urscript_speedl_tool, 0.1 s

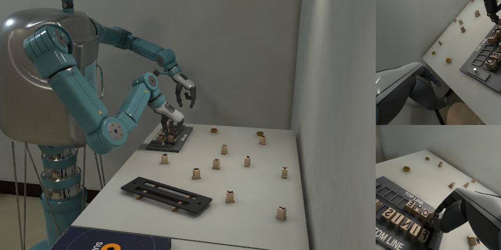R -59 514 1397, -8 97 24, 96 14 -23, 5, tips 15 31 124, 16 58 125, 7 44 63. L -8 481 1692, 0 100 0, -91 0 41, 19, tips 15 -23 124, 15 -71 126, 6 -43 74. Base. Camera 564, 0 32 95, 100 0 0

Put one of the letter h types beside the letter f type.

speedl(in_tool([-0.010, 0.009, 0.004, 0.00, 0.00, 0.00]), a=5) # right
rq_move(255) # right
set_thumb([0.000, 0.000, 0.000]) # right
set_index([0.000, 0.000, 0.000]) # right
set_middle([0.000, 0.000, 0.000]) # right
speedl(in_tool([0.000, 0.000, 0.000, 0.00, 0.00, 0.00]), a=5) # left
rq_move(204) # left
set_thumb([0.000, 0.000, 0.000]) # left
set_index([0.000, 0.000, 0.000]) # left
set_middle([0.000, 0.000, 0.000]) # left
set_base([0.000, 0.000, 0.00])
